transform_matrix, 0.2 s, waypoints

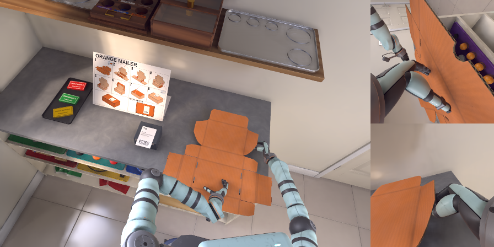R 690 -150 900, 27 84 -48, 95 -30 0, 0, tips 12 35 104, 18 42 105, 3 41 104. L 425 8 874, 63 46 -63, -53 84 9, 81, tips 13 10 103, 12 -89 103, 3 -90 105. Base. Camera 33 168 1967, 54 5 -84, 22 -97 9
right matrix: 0.142 0.954 0.265 0.690 0.459 -0.301 0.836 -0.150 0.877 0.003 -0.481 0.900; gripper: 0.000; thumb: 0.012 0.035 0.104; index: 0.018 0.042 0.105; middle: 0.003 0.041 0.104
left matrix: -0.572 -0.530 0.626 0.425 -0.278 0.843 0.460 0.008 -0.772 0.089 -0.629 0.874; gripper: 0.081; thumb: 0.013 0.010 0.103; index: 0.012 -0.089 0.103; middle: 0.003 -0.090 0.105
base: 0.000 0.000 0.000

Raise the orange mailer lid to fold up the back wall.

right matrix: 0.047 0.996 0.081 0.662 0.490 -0.094 0.867 -0.130 0.870 -0.002 -0.492 0.933; thumb: 0.013 0.038 0.103; index: 0.018 0.039 0.104
left matrix: -0.591 -0.533 0.606 0.426 -0.261 0.837 0.481 0.010 -0.763 0.126 -0.634 0.868; index: 0.024 -0.078 0.107
